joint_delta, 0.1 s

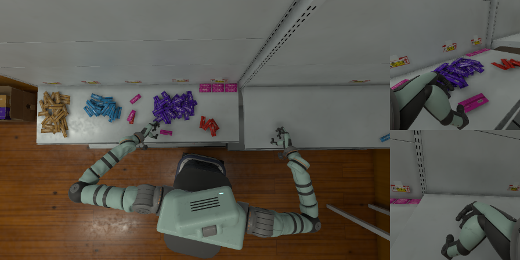R joints 2 64 10 129 76 -61 79, 468 -295 128, 16 59 -79, 96 -26 0, 22, tips 13 15 90, 13 63 92, 5 36 62. L joints -26 80 4 128 80 -18 41, 365 311 37, 3 -62 -79, -100 -4 0, 22, tips 13 -15 91, 13 -64 91, 5 -37 62. Torso joints 152. Base. Camera 365 86 1174, 4 2 -100, 21 -98 -1

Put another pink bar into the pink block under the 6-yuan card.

R503501498503497496507501t500500500i499500500m500500500 L499504498497509507489501t500500500i500500500m500500500 B500499500
